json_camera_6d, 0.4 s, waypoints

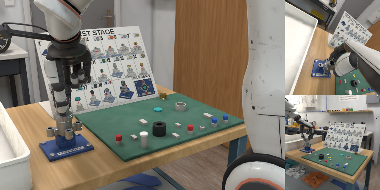R -205 26 796, -1 95 32, -21 -32 92, 24, tips 22 45 176, 33 90 177, 9 90 177, -14 57 91, -30 55 82. Base. Camera 406, 0 -95 -32
{"arm": {"position": [-0.205, 0.026, 0.796], "rotation": [-0.977, 0.057, -0.204, -0.212, -0.317, 0.924], "gripper": 0.024, "thumb": [0.022, 0.045, 0.176], "index": [0.033, 0.090, 0.177], "middle": [0.009, 0.090, 0.177], "ring": [-0.014, 0.057, 0.091], "little": [-0.030, 0.055, 0.082]}, "base": [0.000, 0.000, 0.000]}

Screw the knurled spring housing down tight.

{"arm": {"position": [-0.206, 0.025, 0.797], "rotation": [-0.884, -0.162, 0.438, 0.466, -0.282, 0.838], "gripper": 0.008, "thumb": [0.024, 0.064, 0.170], "index": [0.032, 0.081, 0.175], "middle": [0.008, 0.080, 0.174], "ring": [-0.014, 0.057, 0.085], "little": [-0.029, 0.057, 0.076]}, "base": [0.000, 0.000, 0.000]}
